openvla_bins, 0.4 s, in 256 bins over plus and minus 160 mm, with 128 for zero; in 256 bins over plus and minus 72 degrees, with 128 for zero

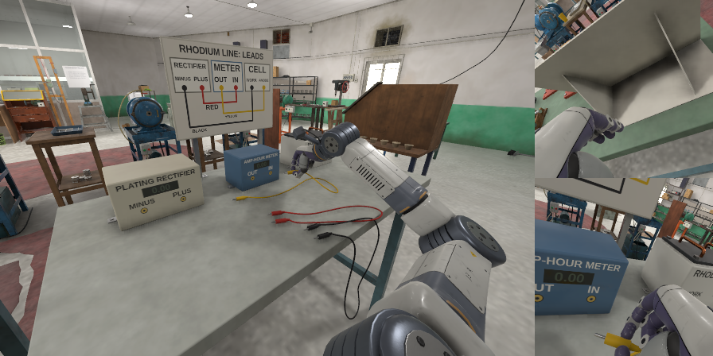R 87 -13 719, -37 77 52, -9 -59 80, 1, tips 18 35 106, 19 57 108, 6 45 64, -10 41 58, -22 41 52. L -494 235 -148, 0 92 39, 82 23 -52, 96, tips 15 12 123, 21 -106 124, 4 -106 125, -13 -107 122, -28 -104 102. Head -55 23. Camera 335, 0 -92 -39

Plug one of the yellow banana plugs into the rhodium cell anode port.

197 102 177 144 155 137 0 128 130 127 129 127 127 128 128 128 128 129 127 128 128 128 128 128 128 128 128 128 255 128 128 128 128 128 128 128 128 128 128 128 128 128 128 128 128 128
